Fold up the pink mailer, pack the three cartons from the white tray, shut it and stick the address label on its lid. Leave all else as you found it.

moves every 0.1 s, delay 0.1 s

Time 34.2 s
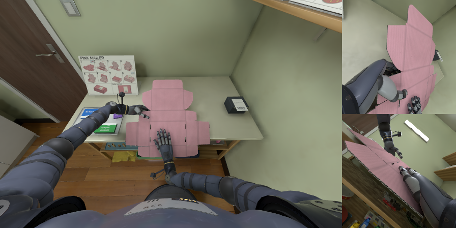C552 R488683333488552584480415550029t556604574i527643596m505653601r483645597l460623585e561631261 L467647364587532462477458412049t515485624i521421625m504421625r488420622l473418609e401600287 E500552

R503501497492503495500i500498503m500498502r500498503 L501495497
R504497493486504493500m500497503r500498502 L501491494501501500500
R504495491483503494500 L501493495503502501500
R503495491482502495500i500498502m499497504 L501497498504503501500
R502497493481501497500t499501500i500499501r499499501 L501504501506505501500
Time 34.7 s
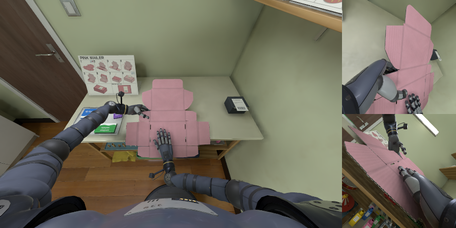C552 R489681329495566575477426563031t558603575i527644597m505653601r483644598l460623585e567631257 L468645362586533461476459412050t515485624i521420625m504421625r488420622l473418609e398599285 E500552

R502499495481500498500t498501499i500498502r500499501 L501509504508506501500i500502500
R502500496480500499500i501497503m500496505r500499501 L500512504510506501500
R502500496479500499500t500500499m501495506e506498503 L500512501511507501500i501504500e508503504
R502500496479500498500t498501500i501496504e505498507 L500512499512507501500
R502500497479500498500e502498508 L501512497513508502500i501506500
